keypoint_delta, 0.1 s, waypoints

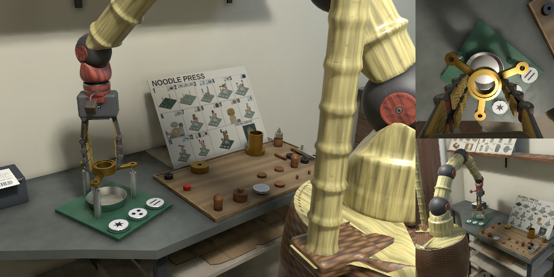R -261 436 984, 1 100 0, 100 -1 9, 59. Base. Camera 1372, 0 35 94, 100 -1 0

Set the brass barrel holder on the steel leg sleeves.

R500508500509500500490500499 B500500500
